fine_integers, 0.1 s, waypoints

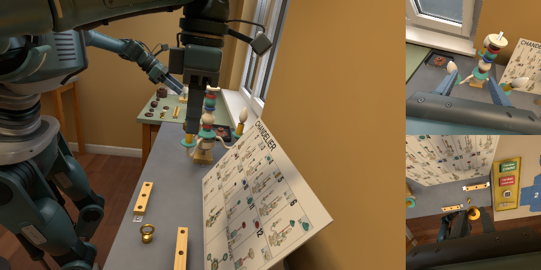R 394 -399 347, -1 0 -100, -19 -98 1, 29. L 462 103 278, 81 -20 -55, -24 -97 -1, 69. Base. Camera 307 -727 483, 29 86 -42, 96 -26 12
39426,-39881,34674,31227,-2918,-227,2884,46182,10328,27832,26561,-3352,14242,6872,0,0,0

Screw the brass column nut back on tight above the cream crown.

40749,-37002,34567,31291,-2389,-201,0,45876,10741,27528,26632,-3358,14140,6872,2,1,1
